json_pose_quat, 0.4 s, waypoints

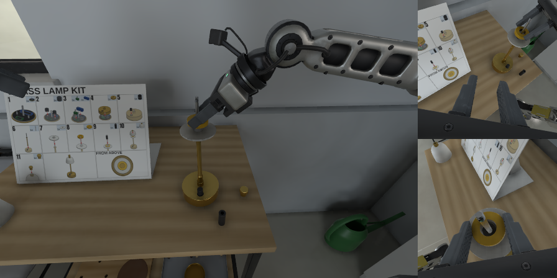R 441 -156 1060, 43 57 -70, 80 -60 0, 45. L 441 106 1170, 27 -65 -71, -92 -38 0, 30. Base. Head -24 36. Camera 120 -36 1248, 74 -33 -59, -41 -91 0
{"right": {"position": [0.441, -0.156, 1.060], "rotation": [0.170, -0.825, -0.414, -0.345], "gripper": 0.045}, "left": {"position": [0.441, 0.106, 1.170], "rotation": [0.213, 0.768, -0.512, 0.320], "gripper": 0.030}, "base": [0.000, 0.000, 0.000], "head": [-0.426, 0.630]}

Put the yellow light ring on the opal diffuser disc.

{"right": {"position": [0.441, -0.156, 1.057], "rotation": [0.173, -0.826, -0.413, -0.343], "gripper": 0.036}}
